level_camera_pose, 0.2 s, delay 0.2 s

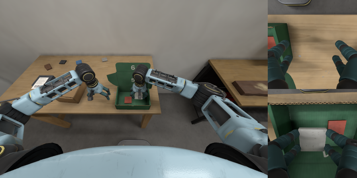R 35 551 317, 0 100 -1, -100 0 2, 50, tips 19 -32 131, 19 34 131, -19 33 131, -19 -33 131. L -221 520 291, 0 100 0, -100 0 1, 92, tips 19 54 131, 19 -54 131, -19 -54 131, -19 54 131. Base. Head 0 56. Camera 1494, 0 83 56, 100 0 0
R509638329500600499400500502050t500500500i500500500m500500500r500500500 L445630323500600500400500501092t500500500i500500500m500500500r500500500 B500500500 E500500

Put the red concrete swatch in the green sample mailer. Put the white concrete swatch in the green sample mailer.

R509656329500600500400500502034t500516497i500472492m500473492r500525494 L445630323500600500400500501093 E500499
